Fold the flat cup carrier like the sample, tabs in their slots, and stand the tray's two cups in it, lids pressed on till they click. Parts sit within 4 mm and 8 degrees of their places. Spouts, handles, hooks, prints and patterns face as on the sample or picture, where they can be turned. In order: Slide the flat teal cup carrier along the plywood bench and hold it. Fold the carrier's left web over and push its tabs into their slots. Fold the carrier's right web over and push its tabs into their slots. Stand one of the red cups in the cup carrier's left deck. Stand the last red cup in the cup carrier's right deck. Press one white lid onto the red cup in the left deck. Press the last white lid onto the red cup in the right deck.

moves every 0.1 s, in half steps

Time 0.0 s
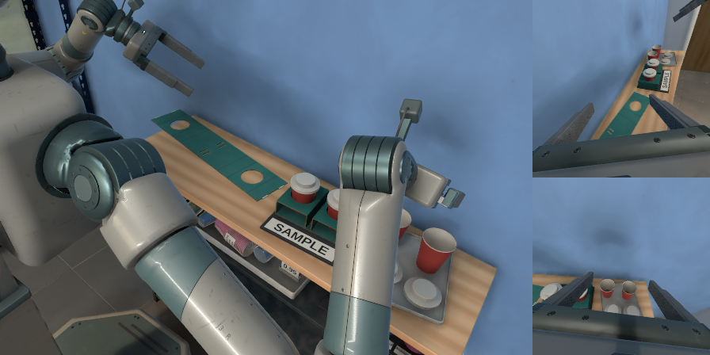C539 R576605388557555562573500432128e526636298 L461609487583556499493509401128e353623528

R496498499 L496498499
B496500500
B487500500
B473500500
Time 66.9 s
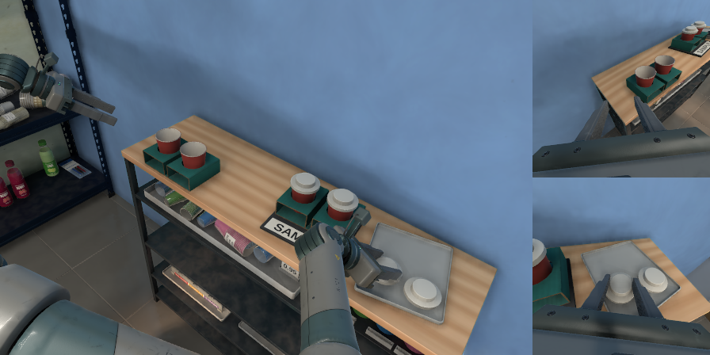C539 R580673395571560537546500411051e520617287 L397648500575559530537500407060e264591468

hold
hold
hold
R498488499
R498474499
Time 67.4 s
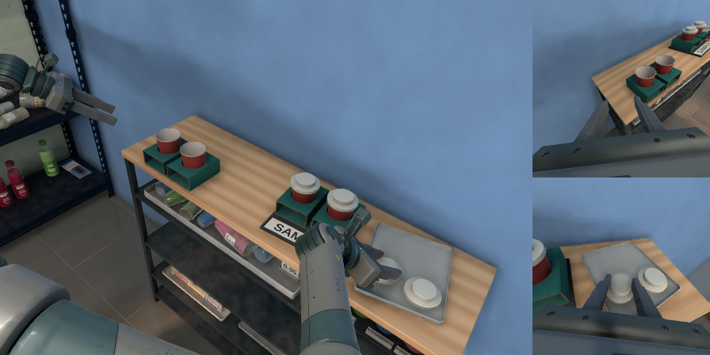C539 R580672395571560537546500411048e520617286 L397648500575559530537500407060e264591468

R498450499
R498428499
R498404499
R495390502
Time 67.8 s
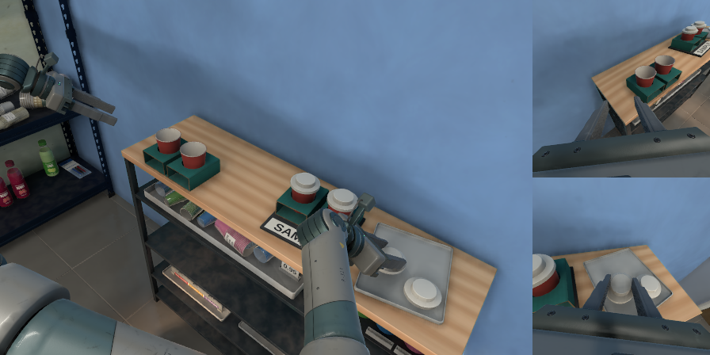C539 R580661395571560537546500411048e521614286 L397648500575559530537500407060e264591468

R484386509502498501500
R466392521502494501500
R440408539500488500500
R413422559500482500500
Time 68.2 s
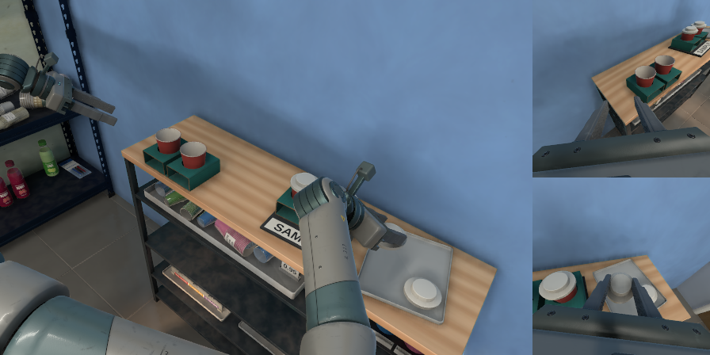C539 R574646398569560540549500413048e522609286 L397648500575559530537500407060e264591468

R390436576500476500500
R375444587500474500500
R366450593501472498500
R363456596501470498500
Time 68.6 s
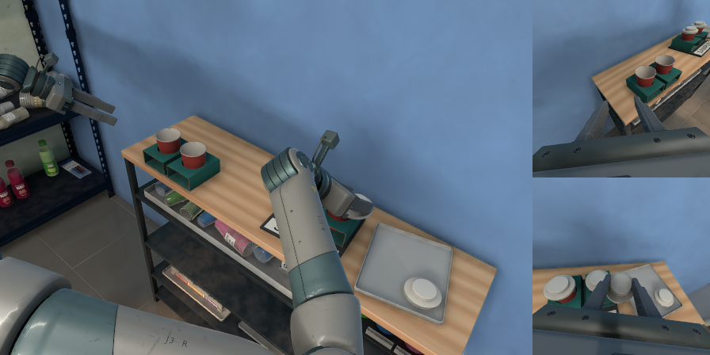C539 R556637412564560549561500421048e523610294 L397648500575559530537500407060e264591468

R361462595500470500500
R359470596500470500500e506510592
R359474596500470500500
R359480596500468500500
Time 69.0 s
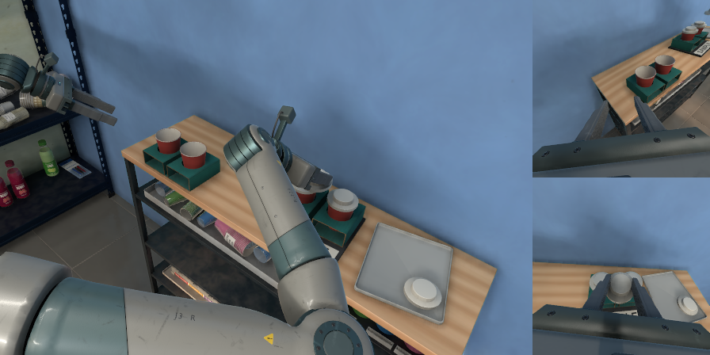C539 R534632427555560558573500431048e524612307 L397648500575559530537500407060e264591468

R356482597500468500500
R356488597500468500500
R356492597500470500500
R357500595500470500500
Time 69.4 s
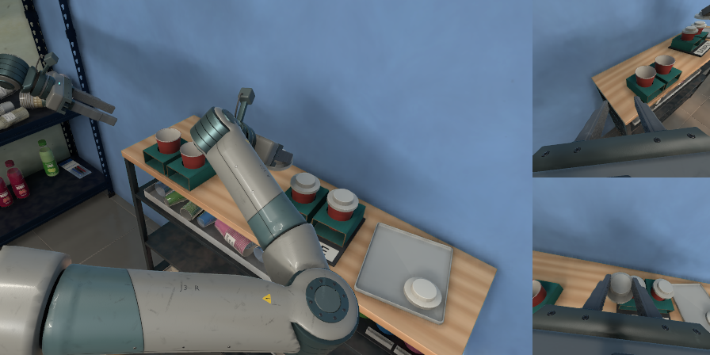C539 R512631442545560566583499444048e523614324 L397648500575559530537500407060e264591468

R357506595500470500500
R357510593502470501500
R357516593500470500500
R357520593502470501500
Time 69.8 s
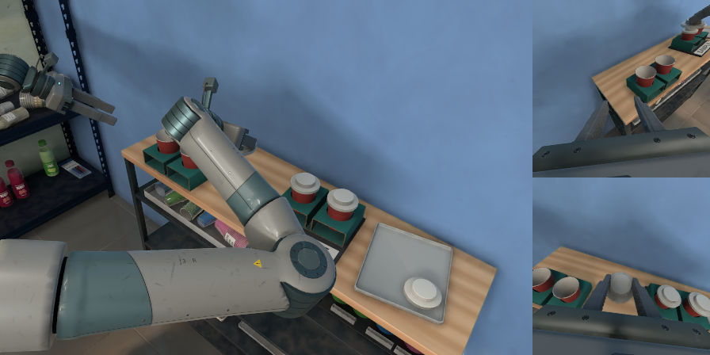C539 R490633457534560572591499458048e518617342 L397648500575559530537500407060e264591468

R357526593500468500500
R358530592502470501500e444532601
R359536590500470500500e440534597
R360540588500470500500e434536595
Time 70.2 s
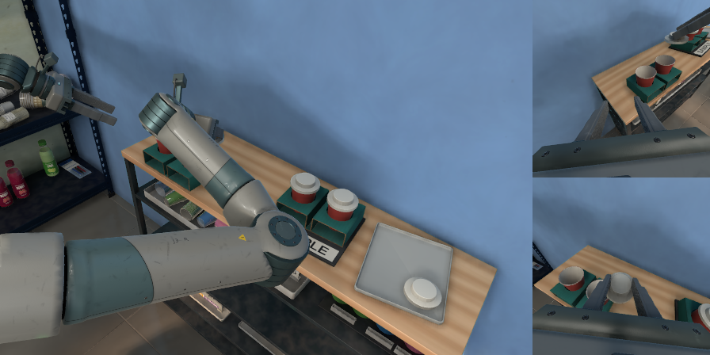C539 R468638471522560577596499473048e510621358 L397648500575559530537500407060e264591468

R362542587500472500500
R367540584502474501500
R378534578502480501500
R393528568502484501500
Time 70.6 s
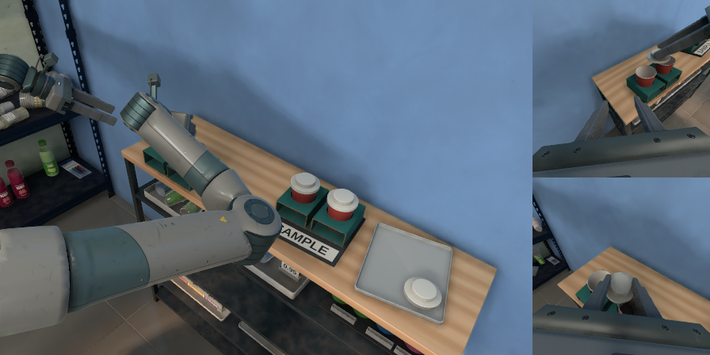C539 R448645485512560579599499486048e499626372 L397648500575559530537500407060e264591468

R415520553
R438514539
R461506524
R478502513
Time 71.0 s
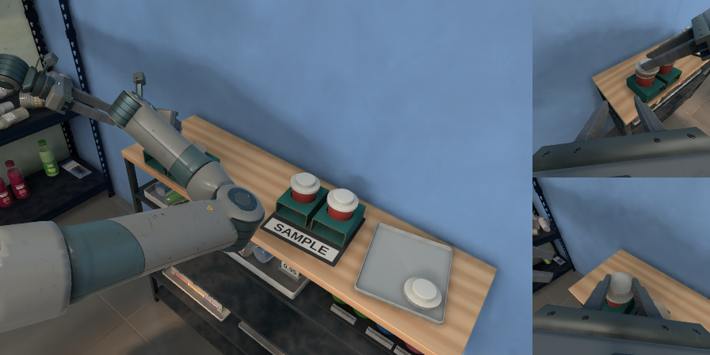C539 R438647491509560580599499489049e491627380 L397648500575559530537500407060e264591468

hold
hold
hold
hold
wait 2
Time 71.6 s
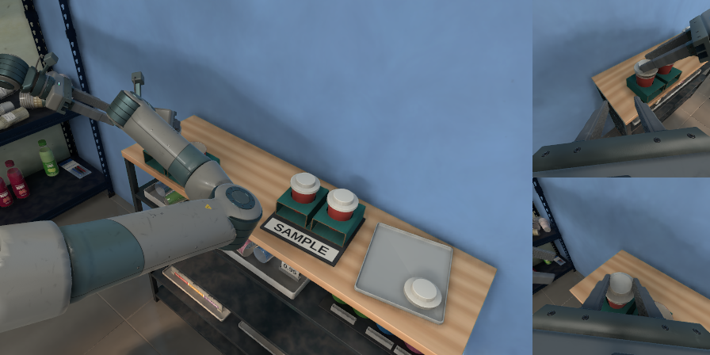C539 R437647492509560580599500489052e490627381 L397648500575559530537500407060e264591468

R501498496500500500507
R502498494
hold
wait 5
R501502498
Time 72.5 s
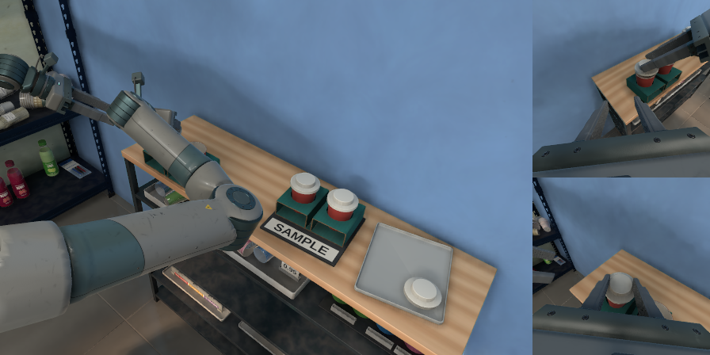C539 R437647491509560580599499489052e491627381 L397648500575559530537500407060e264591468

R501508498
R501516498
R501522498
R501528498
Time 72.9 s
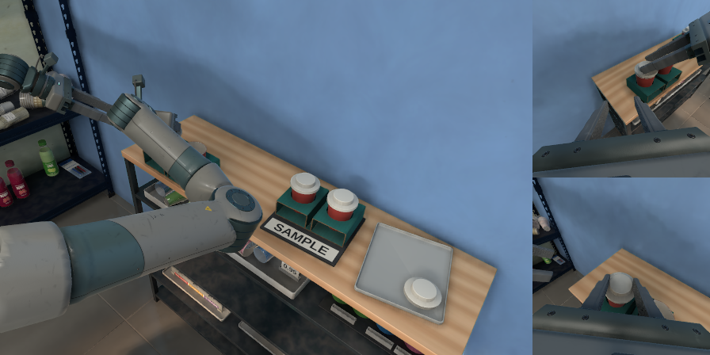C539 R437649492509560580599499489052e490628380 L397648500575559530537500407060e264591468

R501530498
R501532496
R501536496
R501542496
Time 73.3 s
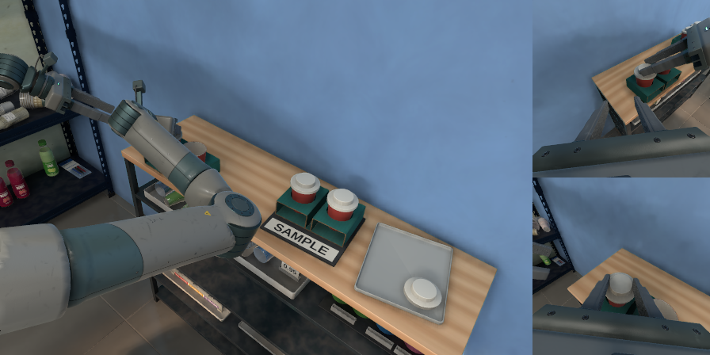C539 R437651492509558581599500489052e490631379 L397648499575559530537500407060e264591468

R501548496
hold
hold
R501548496489500502500
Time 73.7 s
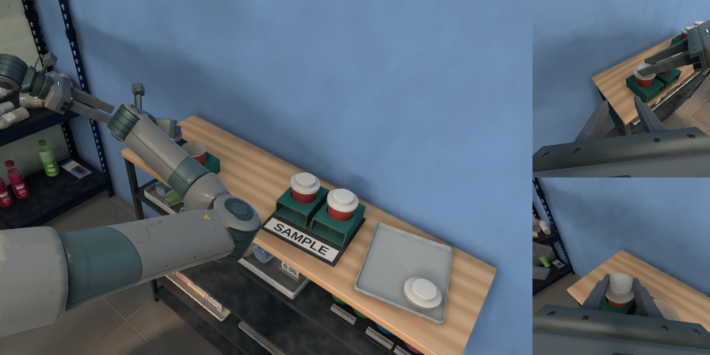C539 R437651492509555583599500489052e490632378 L397648499575559530537500407060e264591468

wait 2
R501552496
R501556496
R501560496
R501562496e491522496
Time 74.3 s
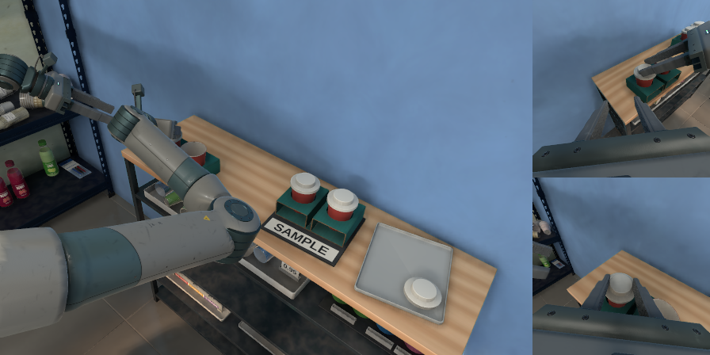C539 R437652492509555583599500489052e490632378 L397648499575559530537500407060e264591468

R503562497
hold
hold
hold
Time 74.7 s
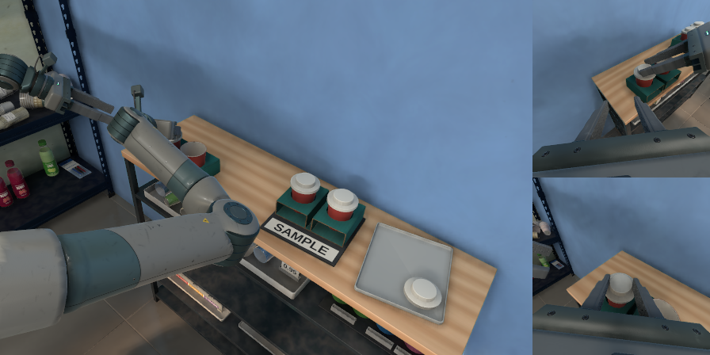C539 R437652492510554584599499489052e490634378 L397648499575559530537500407060e264591468

R503530497484500502505
R503504497
R503498497
R501494496489500502513
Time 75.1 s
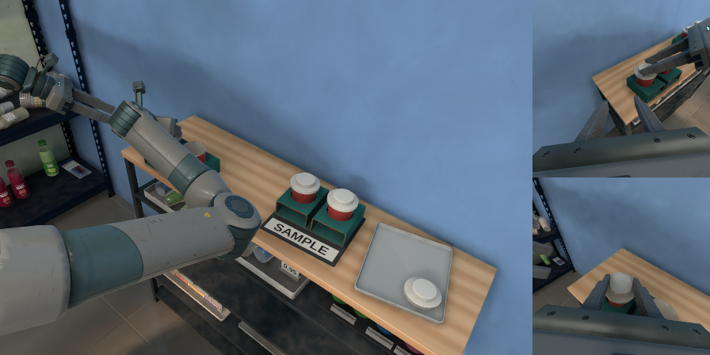C539 R437652492509559580599499489053e490631379 L397648500575559530537500407060e264591468

R501488496
R500478496
R500472494
R505472493500502500500
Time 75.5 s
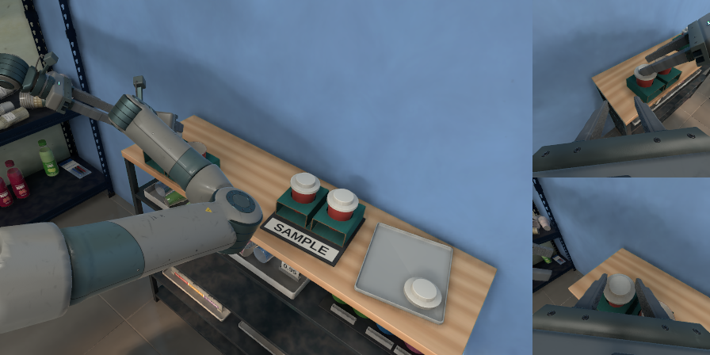C539 R438649492509560580599499489065e491629380 L397648500575559530537500407060e264591468

R519468484500504500500
R539462470500508500500
R569458449500514500500
R597458430500520500500e553486445
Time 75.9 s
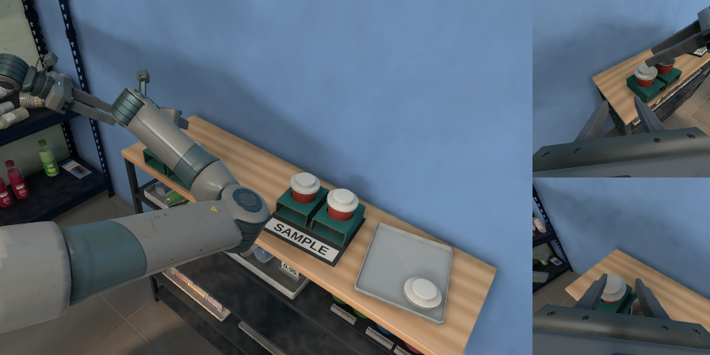C539 R444644487513560579599499485065e494626378 L397648500575559530537500407060e264591468

R617460416500526500500
R629462408500528500500
R633466403500530500500
R636470400500530500500
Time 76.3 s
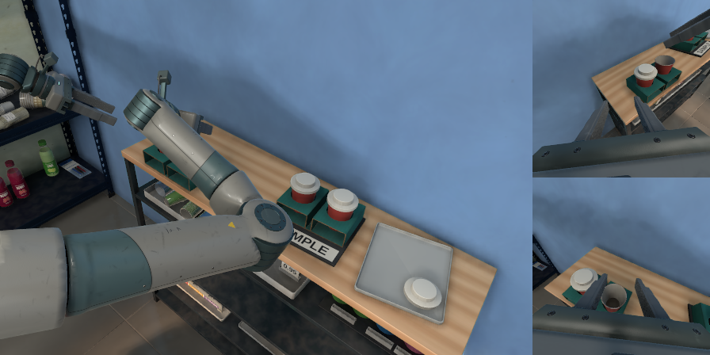C539 R464638473524560576596500470065e504623367 L397648500575559530537500407060e264591468

R639474399500530500500
R642478398500530500500e557490395
R640484397500530500500
R641490395500530500500
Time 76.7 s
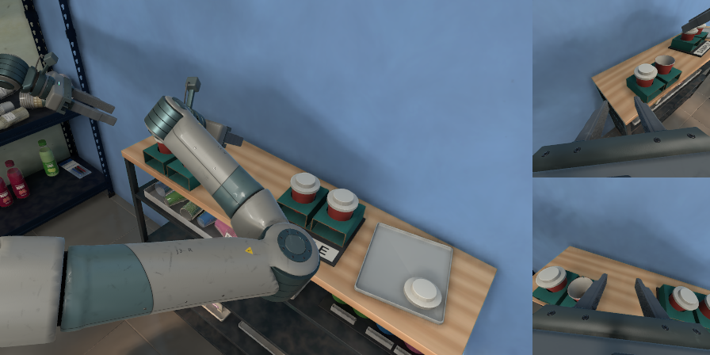C539 R485635458535560572590500456065e513621351 L397648500575559530537500407060e264591468

R641492395501530498500
R641494395501530498497
R641498395501532498497
R641502395500532500500
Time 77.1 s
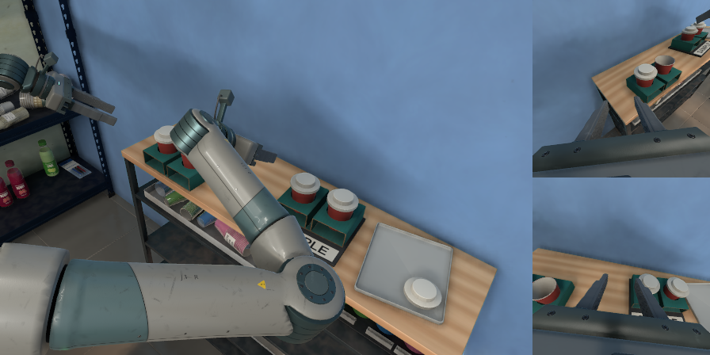C539 R507634442547559566581500442062e520618332 L397648500575559530537500407060e264591468

R641508395500530500500
R639514394500530500500
R639518394500530500500
R636520396500530500500
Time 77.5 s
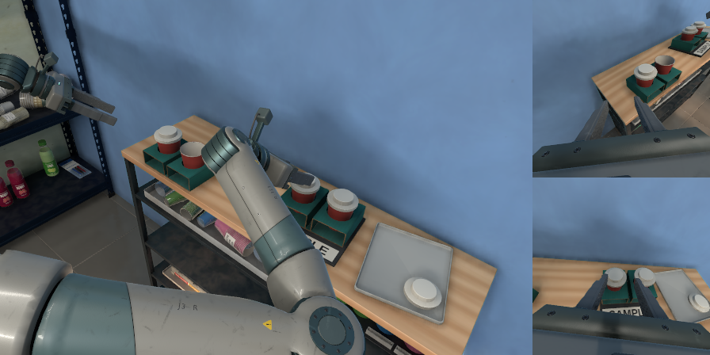C539 R529637427556560557571500430062e523616314 L397648500575559530537500407060e264591468

R636522396500530500500
R635526397501530498500
R634532395501530498500
R633536397501530498500
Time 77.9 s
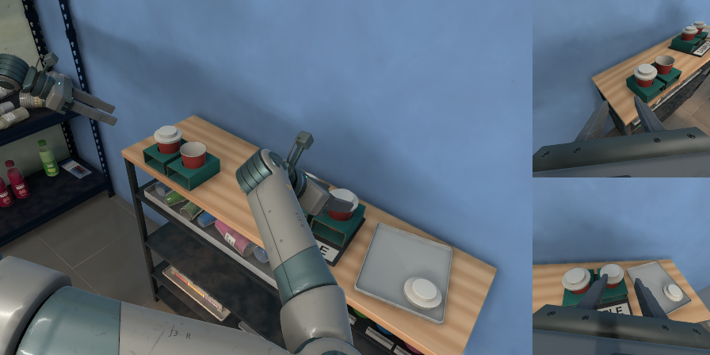C539 R550641411565559548559500419062e523613298 L397648500575559530537500407060e264591468

R632542396500530500500
R631544398500530500500
R628546399500528500500
R626550400500526500500
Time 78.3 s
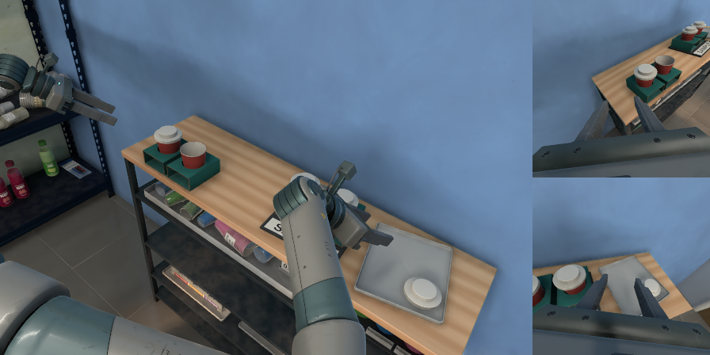C539 R571648396571559537546501411062e522610287 L397648500575559530537500407060e264591468

R617556407501524498500
R605564416501518498500
R586568430499512497500
R571570443498508499500
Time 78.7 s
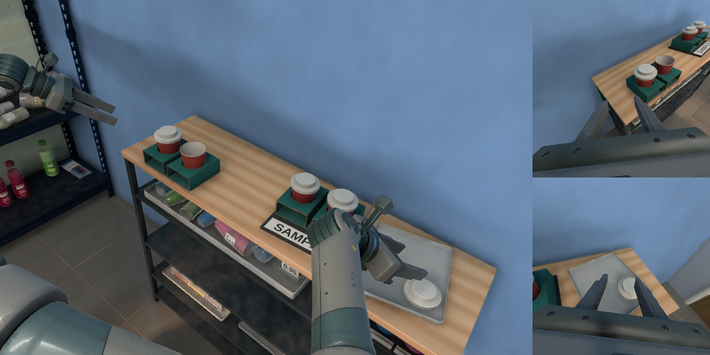C539 R587658384575559530537500407062e520610280 L397648500575559530537500407060e264591468

R551562457
R537550469500502500500
R522532481
R511518489
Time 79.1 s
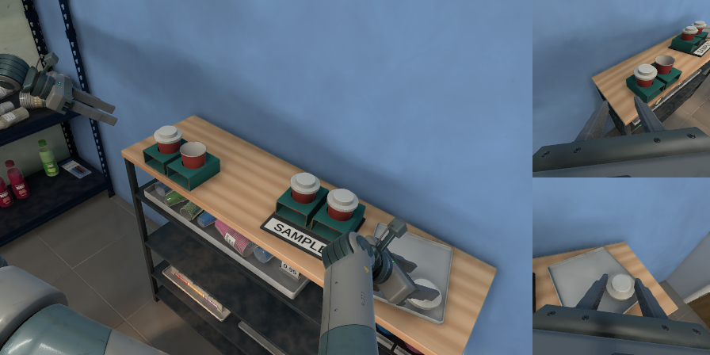C539 R593666379575559529536500407062e519611279 L397648500575559530537500407060e264591468

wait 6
R497496501
hold
hold
R502506501
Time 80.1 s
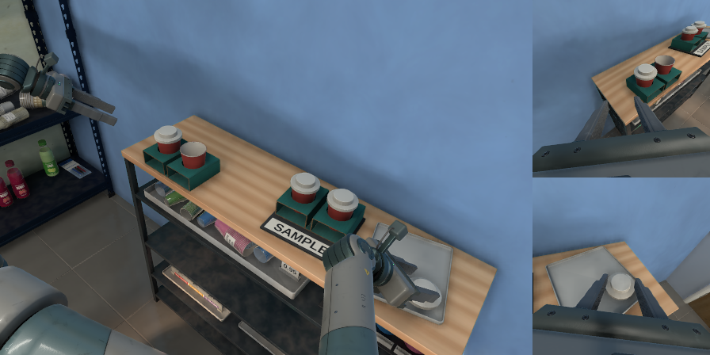C539 R594667379575559529536500407062e519611279 L397648500575559530537500407060e264591468

R506514502
R513522505
R519524507
R519522507
